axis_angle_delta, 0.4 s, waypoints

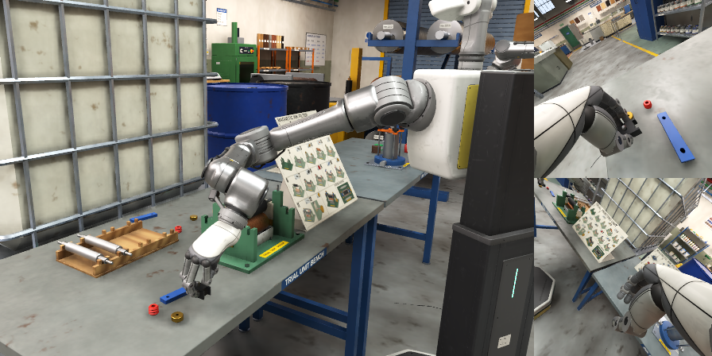R 407 -447 351, 0 0 -100, 57 82 0, 34, tips 14 26 134, 25 76 136, 7 76 136, -11 76 131. L -1 786 61, 15 10 -98, 54 -84 0, 19, tips 16 -33 134, 26 -68 135, 7 -68 135, -11 -46 61. Base. Camera -851 1033 539, 87 -41 -26, -42 -91 2

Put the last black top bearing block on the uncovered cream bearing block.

right position: 0.0 0.0 0.0; rotation: 0.99 0.14 0.01 0.1; gripper: 3.4; thumb: 0.0 0.0 0.0; middle: 0.0 -0.1 0.0
left position: -0.1 0.3 3.0; rotation: 0.97 0.25 0.00 5.0; gripper: 0.4; thumb: 0.2 -2.5 -0.9; index: -0.2 1.3 -0.4; middle: -0.1 1.2 -0.5
base: 0.0 0.0 0.0
